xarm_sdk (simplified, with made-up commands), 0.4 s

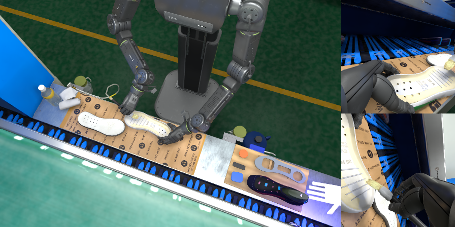R 434 -197 100, 26 -51 -82, 96 19 19, 9, tips 15 26 105, 19 49 106, 3 45 105, -10 44 101, -23 42 92. L 449 4 26, -13 -75 -65, -98 18 -1, 70, tips 13 2 104, 18 -80 105, 4 -81 105, -10 -80 102, -24 -79 90. Base. Camera 781 188 1252, -33 -14 -93, -34 94 -2
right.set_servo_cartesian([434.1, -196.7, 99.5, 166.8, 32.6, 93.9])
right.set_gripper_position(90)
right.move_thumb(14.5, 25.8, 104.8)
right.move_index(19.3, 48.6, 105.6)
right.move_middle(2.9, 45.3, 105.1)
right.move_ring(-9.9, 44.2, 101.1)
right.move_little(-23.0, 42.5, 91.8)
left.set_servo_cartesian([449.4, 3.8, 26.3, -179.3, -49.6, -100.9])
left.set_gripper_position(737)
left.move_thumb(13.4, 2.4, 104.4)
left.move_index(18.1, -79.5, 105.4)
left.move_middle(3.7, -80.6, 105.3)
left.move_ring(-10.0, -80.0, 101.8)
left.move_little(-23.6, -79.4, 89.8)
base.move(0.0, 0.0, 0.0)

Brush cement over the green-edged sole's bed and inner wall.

right.set_servo_cartesian([437.7, -219.4, 92.4, 160.2, 20.4, 71.0])
right.set_gripper_position(0)
right.move_thumb(13.5, 45.8, 97.8)
right.move_index(17.5, 35.9, 100.7)
right.move_middle(3.6, 38.5, 101.5)
right.move_ring(-10.4, 43.1, 100.8)
right.move_little(-22.2, 42.5, 91.0)
left.set_servo_cartesian([449.1, 3.0, 25.5, -179.9, -49.9, -100.7])
left.set_gripper_position(590)
left.move_thumb(13.3, -6.9, 105.4)
left.move_index(18.1, -75.9, 105.5)
left.move_middle(3.7, -78.0, 105.3)
left.move_ring(-10.0, -79.0, 101.8)
left.move_little(-25.6, -77.4, 90.8)
